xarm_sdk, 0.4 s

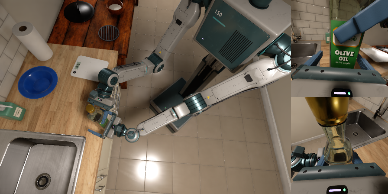R 804 -132 202, 70 36 -62, 47 -89 1, 62. L 812 -150 124, 46 -89 -7, -89 -46 0, 110. Camera 785 122 934, -30 -24 -92, -76 65 8
right.set_servo_cartesian([803.7, -132.1, 201.8, 179.3, -52.0, 28.3])
right.set_gripper_position(480)
left.set_servo_cartesian([812.2, -149.9, 124.5, 179.8, -85.9, -62.6])
left.set_gripper_position(850)

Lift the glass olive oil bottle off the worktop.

right.set_servo_cartesian([802.8, -133.2, 203.0, 179.3, -52.1, 28.3])
right.set_gripper_position(403)
left.set_servo_cartesian([809.3, -148.9, 127.4, 180.2, -85.9, -63.0])
